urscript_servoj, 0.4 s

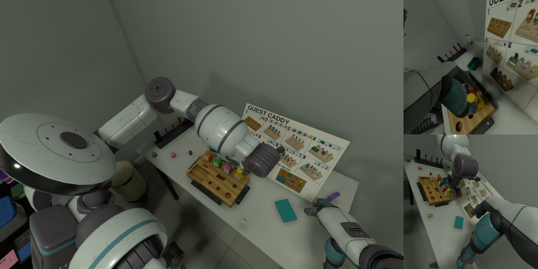R joints 25 69 60 116 103 -106 -14, 454 -566 1064, 0 1 -100, 83 56 0, 119, tips 21 -14 152, 30 130 154, 6 130 155. L joints 143 -11 -100 87 101 -114 170, 591 -245 915, 1 -1 -100, -25 -97 1, 36, tips 21 -30 153, 34 -86 155, 9 -86 154. Torso joints 279. Camera 221 -454 1634, 45 50 -74, 63 -76 -13
servoj([0.4403, 1.2070, 1.0411, 2.0165, 1.7911, -1.8464, -0.2445]) # right
rq_move(0) # right
set_thumb([0.021, -0.014, 0.152]) # right
set_index([0.030, 0.130, 0.154]) # right
set_middle([0.006, 0.130, 0.155]) # right
servoj([2.5000, -0.1901, -1.7374, 1.5245, 1.7643, -1.9969, 2.9706]) # left
rq_move(178) # left
set_thumb([0.021, -0.030, 0.153]) # left
set_index([0.034, -0.086, 0.155]) # left
set_middle([0.009, -0.086, 0.154]) # left
set_torso([0.279])

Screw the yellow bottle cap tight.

servoj([0.4406, 1.2069, 1.0421, 2.0161, 1.7918, -1.8471, -0.2445]) # right
servoj([2.7305, -0.2834, -1.9875, 1.4440, 2.1267, -1.7818, 3.0297]) # left
set_middle([0.009, -0.087, 0.154]) # left
